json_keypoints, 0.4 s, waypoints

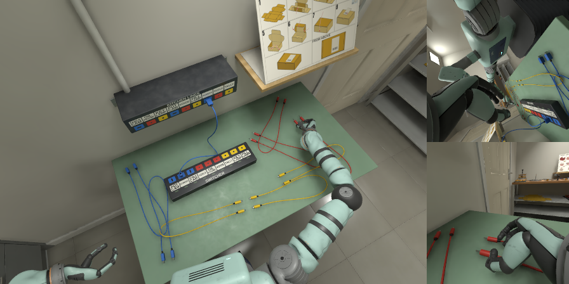R 616 -710 850, 74 2 -67, 2 -100 0, 12, tips 14 22 90, 14 57 91, 5 36 62. L 417 249 1076, 56 -66 -50, 77 64 0, 23, tips 12 -21 105, 18 -57 105, 3 -57 105. Base. Camera 253 -57 1806, 43 -18 -88, -44 -90 -3
{"right": {"points": [526.3, -711.5, 929.9, 615.4, -693.5, 849.9, 616.0, -725.7, 849.9], "thumb": [13.8, 22.0, 90.1], "index": [14.4, 57.4, 91.3], "middle": [5.0, 36.4, 61.9]}, "left": {"points": [350.5, 328.7, 1135.7, 433.7, 262.9, 1075.6, 400.6, 235.2, 1075.7], "thumb": [12.4, -21.3, 104.9], "index": [18.1, -56.9, 105.5], "middle": [3.2, -57.2, 105.4]}, "base": [0.0, 0.0, 0.000]}

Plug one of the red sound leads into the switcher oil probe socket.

{"right": {"points": [557.3, -713.9, 891.0, 645.1, -691.9, 810.5, 647.3, -724.1, 810.6], "thumb": [13.9, 22.0, 90.1], "index": [13.6, 57.2, 91.2], "middle": [5.0, 36.4, 61.8]}, "left": {"points": [350.3, 329.0, 1135.6, 433.3, 263.0, 1075.4, 400.4, 235.5, 1075.5], "thumb": [12.6, -21.4, 104.9], "middle": [3.4, -57.6, 104.7]}, "base": [0.1, 0.0, 0.000]}
